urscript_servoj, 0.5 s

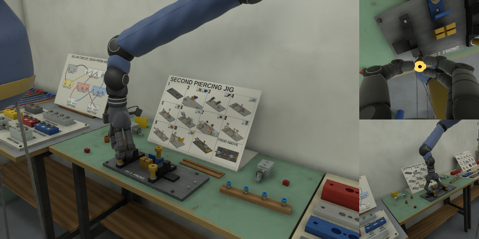R joints 83 37 -121 122 -62 -23 -55, 514 -167 59, -1 0 -100, -69 -72 1, 17, tips 0 -21 158, 15 17 160, -15 20 161. Torso joints 885. Base. Camera -317 -604 521, 91 25 -34, 27 -96 2
servoj([1.4464, 0.6377, -2.1166, 2.1305, -1.0859, -0.4006, -0.9593])
rq_move(226)
set_thumb([0.000, -0.021, 0.158])
set_index([0.015, 0.017, 0.160])
set_middle([-0.015, 0.020, 0.161])
set_torso([0.885])
set_base([0.000, 0.000, 0.0000])

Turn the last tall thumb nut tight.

servoj([1.3958, 0.6585, -2.0483, 2.1320, -1.1372, -0.4240, -0.0294])
rq_move(252)
set_thumb([0.000, -0.015, 0.154])
set_index([0.015, 0.011, 0.157])
set_middle([-0.015, 0.011, 0.156])
set_base([0.000, 0.000, 0.0002])
